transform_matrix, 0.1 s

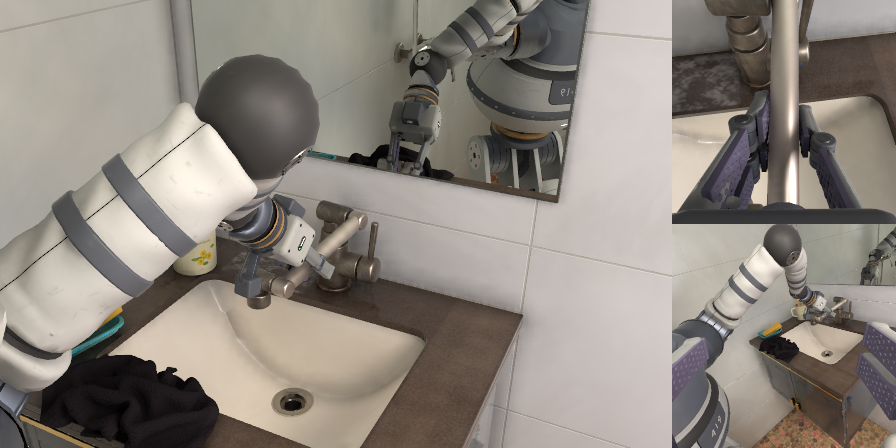R 291 -86 1126, -10 99 -7, 97 8 -21, 120. L 408 560 871, 55 44 -71, 62 -79 -1, 21. Camera 176 -236 1353, 28 85 -45, 95 -31 0
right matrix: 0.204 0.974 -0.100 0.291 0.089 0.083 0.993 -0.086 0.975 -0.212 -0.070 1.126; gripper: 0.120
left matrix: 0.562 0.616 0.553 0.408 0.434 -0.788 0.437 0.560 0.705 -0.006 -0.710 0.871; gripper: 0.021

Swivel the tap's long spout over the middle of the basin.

right matrix: 0.205 0.974 -0.100 0.291 0.089 0.083 0.993 -0.086 0.975 -0.212 -0.069 1.126
left matrix: 0.513 0.684 0.518 0.418 0.483 -0.729 0.485 0.554 0.710 0.001 -0.704 0.872; gripper: 0.011
